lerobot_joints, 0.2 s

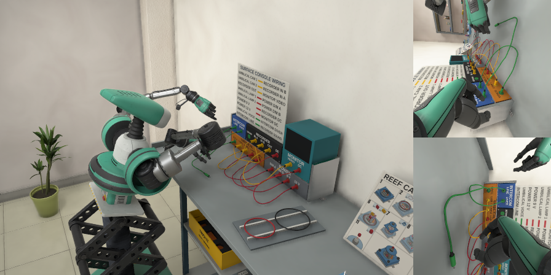R joints 136 15 -105 129 58 -101 66, 455 -19 71, 41 -61 -67, 85 52 5, 13, tips 15 27 124, 15 66 125, 6 44 74, -10 40 66, -21 39 59. L joints 135 68 -104 95 130 -51 -94, 637 247 169, 72 -9 -69, 12 99 0, 13, tips 15 -28 125, 15 -68 126, 6 -43 74, -10 -40 66, -21 -39 59. Torso joints 129. Base. Camera -278 -1423 948, 42 80 -43, 89 -46 0
{"right_j1.pos": 135.9, "right_j2.pos": 14.6, "right_j3.pos": -105.2, "right_j4.pos": 128.7, "right_j5.pos": 58.5, "right_j6.pos": -100.8, "right_j7.pos": 65.6, "right_grip.pos": 13, "right_thumb_x.pos": 15.0, "right_thumb_y.pos": 27.5, "right_thumb_z.pos": 124.1, "right_index_x.pos": 15.1, "right_index_y.pos": 66.2, "right_index_z.pos": 125.5, "right_middle_x.pos": 6.4, "right_middle_y.pos": 43.8, "right_middle_z.pos": 74.5, "right_ring_x.pos": -9.7, "right_ring_y.pos": 40.3, "right_ring_z.pos": 66.1, "right_little_x.pos": -21.5, "right_little_y.pos": 39.3, "right_little_z.pos": 59.1, "left_j1.pos": 134.6, "left_j2.pos": 68.0, "left_j3.pos": -104.3, "left_j4.pos": 94.7, "left_j5.pos": 129.8, "left_j6.pos": -50.6, "left_j7.pos": -94.5, "left_grip.pos": 13, "left_thumb_x.pos": 15.0, "left_thumb_y.pos": -27.6, "left_thumb_z.pos": 124.9, "left_index_x.pos": 15.5, "left_index_y.pos": -67.6, "left_index_z.pos": 126.2, "left_middle_x.pos": 6.1, "left_middle_y.pos": -43.3, "left_middle_z.pos": 74.3, "left_ring_x.pos": -9.7, "left_ring_y.pos": -40.3, "left_ring_z.pos": 66.4, "left_little_x.pos": -20.9, "left_little_y.pos": -39.4, "left_little_z.pos": 59.2, "t1.pos": 128.7, "forward.pos": 0.0, "left.pos": 0.0, "turn_left.pos": 0.0}

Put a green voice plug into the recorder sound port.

{"right_j1.pos": 135.6, "right_j2.pos": 14.0, "right_j3.pos": -105.6, "right_j4.pos": 127.6, "right_j5.pos": 58.2, "right_j6.pos": -100.3, "right_j7.pos": 65.1, "right_grip.pos": 13, "right_thumb_x.pos": 15.5, "right_thumb_y.pos": 27.7, "right_thumb_z.pos": 124.5, "right_index_x.pos": 15.3, "right_index_y.pos": 66.0, "right_index_z.pos": 125.5, "right_middle_x.pos": 6.4, "right_middle_y.pos": 43.7, "right_middle_z.pos": 74.5, "right_ring_x.pos": -9.8, "right_ring_y.pos": 40.4, "right_ring_z.pos": 66.3, "right_little_x.pos": -21.3, "right_little_y.pos": 39.3, "right_little_z.pos": 59.1, "left_j1.pos": 133.8, "left_j2.pos": 67.6, "left_j3.pos": -104.3, "left_j4.pos": 93.5, "left_j5.pos": 130.6, "left_j6.pos": -50.6, "left_j7.pos": -95.7, "left_grip.pos": 13, "left_thumb_x.pos": 15.0, "left_thumb_y.pos": -27.7, "left_thumb_z.pos": 124.9, "left_index_x.pos": 15.5, "left_index_y.pos": -67.2, "left_index_z.pos": 126.0, "left_middle_x.pos": 6.0, "left_middle_y.pos": -43.4, "left_middle_z.pos": 74.5, "left_ring_x.pos": -9.7, "left_ring_y.pos": -40.3, "left_ring_z.pos": 66.0, "left_little_x.pos": -21.4, "left_little_y.pos": -39.5, "left_little_z.pos": 58.7, "t1.pos": 129.0, "forward.pos": -23.5, "left.pos": -22.1, "turn_left.pos": 0.0}
